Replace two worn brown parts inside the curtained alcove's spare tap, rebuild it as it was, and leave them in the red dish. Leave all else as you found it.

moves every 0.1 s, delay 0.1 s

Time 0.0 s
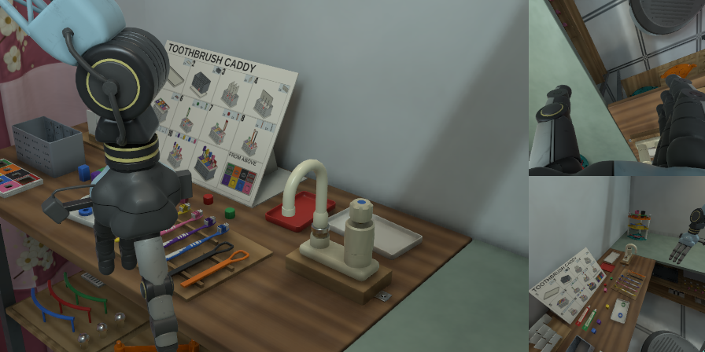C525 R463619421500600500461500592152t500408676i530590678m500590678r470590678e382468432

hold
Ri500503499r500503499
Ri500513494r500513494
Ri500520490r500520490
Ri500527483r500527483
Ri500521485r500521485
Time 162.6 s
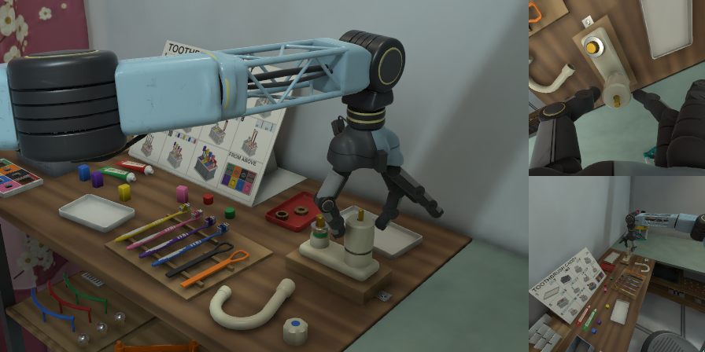C525 R541637496502600501595498530053t500461676i530622660m500537678r470624657e447559426

Rt500506500m500494500
R500500500500502500500t500502500m500494500
R500499500500504500500t500507498m500490497
R500500500500515500500t500519494i500499500m500472490r500495504
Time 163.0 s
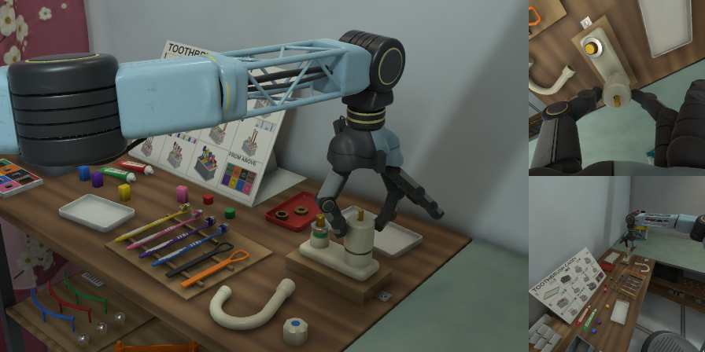C525 R540637496502600501597498526045t500464676i530621660m500533679r470624657e447560426

R500500500500527500500t500531488i500496503m500456480r500493506
R499499501500536500500t500534487i500493505m500452477r500492506e498478506
R500499501501541500500t500534487i500495504m500452477r500492506e498472508
R500498501501543500500i500497502r500492506
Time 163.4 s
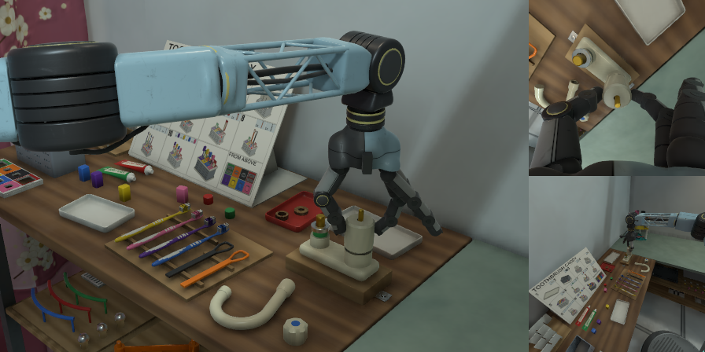C525 R540637496502600500598498480042t500466675i530610669m500531678r470615664e446554428

R500499500501544500500i500499501r500492505
R500499500501543500500r500492505
R500499500501543500500i500497502r500492505
R501499500501543500500i500498501r500492505
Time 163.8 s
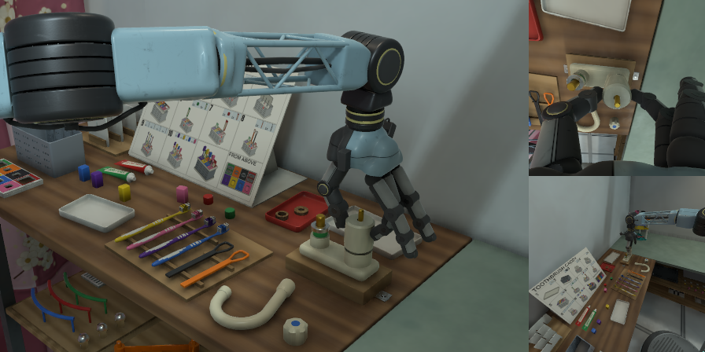C525 R540637496502600500568499427042t500466675i530609670m500531678r470606671e446550429

R501499500501543500500r500492505
R501499500501543500500i500498501r500493503
R501498500501543500500i500496502r500496502
R501498500501544500500
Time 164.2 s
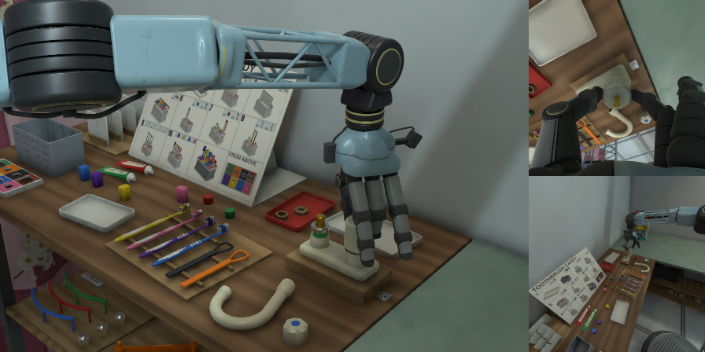C525 R540637496502600500513500401042t500466675i530606671m500531677r470597675e446547431

R501499500502544500500i500496502r500498501
R501499500502543500500i500496502
R501498500501543500500
R501498500501544500500i500496502
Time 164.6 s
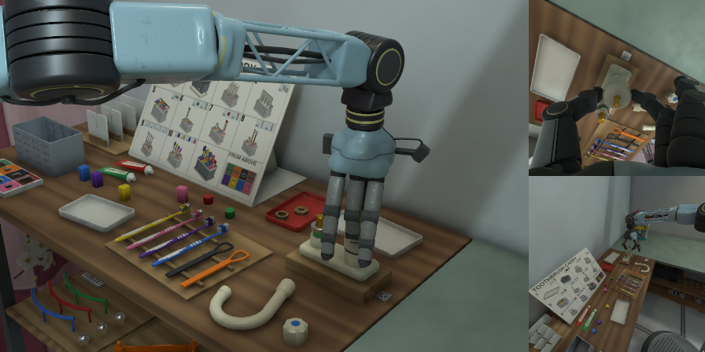C525 R540637496501600500452500412042t500466675i530601674m500531677r470595676e445543433

R501498499502545499500
R501498499502545499500
R501498499501545499500i500497501r500499500
R501498499501545499500
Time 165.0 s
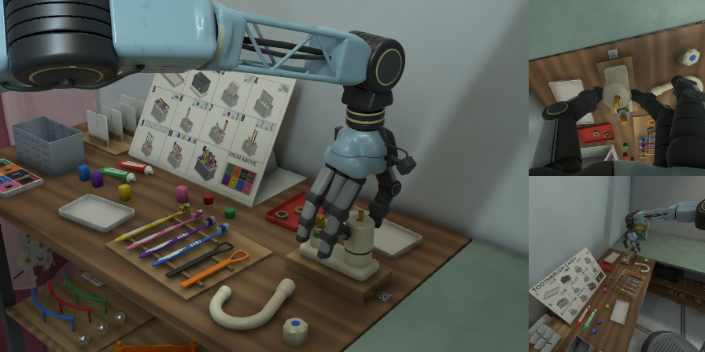C525 R540637496501600500409501458042t500466675i530597675m500531677r470595676e445540435

R501498499501545499500
R500498499502545499500i500498500
R500498499501545499500
R500498498501545499500
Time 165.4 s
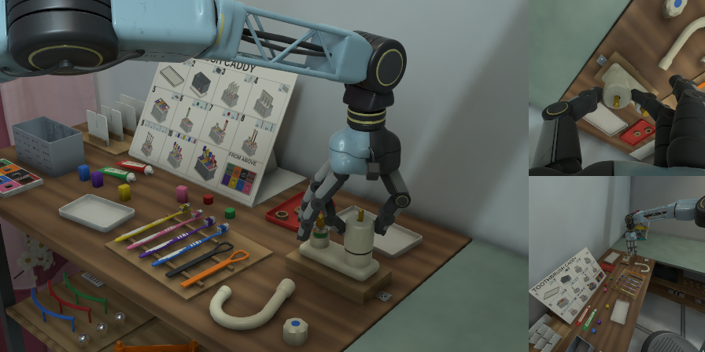C525 R540637496501600501402500521042t500466676i530594676m500531677r470594676e445536438

R500498499501545499500
R500498499501545499500
R500498499500545499500
R499498499500545499500
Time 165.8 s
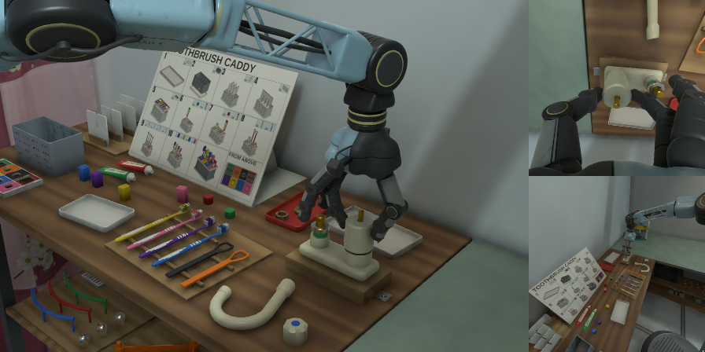C525 R541637496501600501435500576042t500466675i530594676m500531677r470594676e444532441

R499498499500544499500
R499498499500540500500
R499498499500534500500
R499498499500521500500
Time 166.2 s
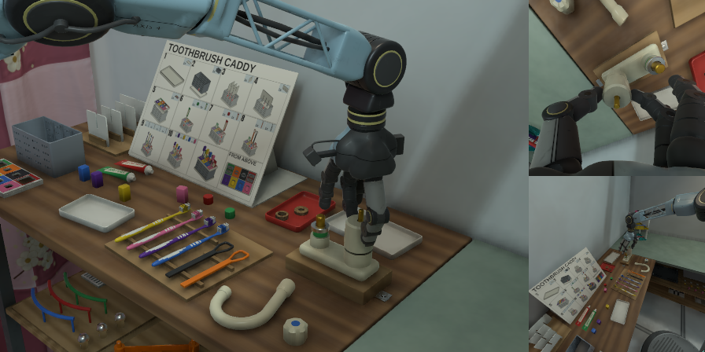C525 R541637496501600501487499599042t500466675i530594676m500531677r470594676e443528444

hold
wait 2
Rt500517495m500474492
R499498500499498500500t500501500m500499500
R499498500499497500500t500499500m500500501
